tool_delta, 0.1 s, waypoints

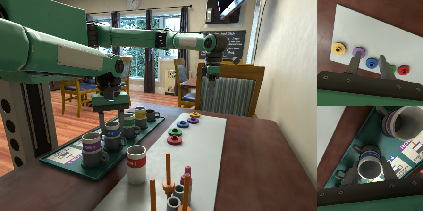R -150 250 552, 0 100 1, -92 0 -40, 48. L 228 168 760, 0 100 0, -23 0 -97, 42. Base. Camera 326, 1 28 96, 100 -2 0

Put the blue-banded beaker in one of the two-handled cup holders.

R500500499500500499516 L499500500 B500499500
